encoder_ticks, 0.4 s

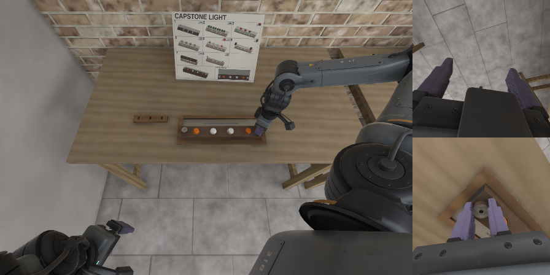R joints 67 101 -94 123 -65 -11 106, 250 -494 895, 0 0 -100, -6 100 0, 26. L joints 141 21 -132 134 -45 22 -155, 340 120 1077, 0 0 -100, 20 -98 0, 94. Torso joints 451. Base. Head -52 63. Camera 199 -50 1564, 28 -36 -89, -79 -62 0
2812,3192,976,3446,1307,1926,3259,26,3653,2289,545,3575,1540,2298,288,94,451,0,0,2048,1458,2765

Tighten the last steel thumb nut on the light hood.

2853,3188,943,3440,1298,1926,3791,0,3652,2288,545,3574,1540,2297,287,94,452,0,0,2048,1459,2765
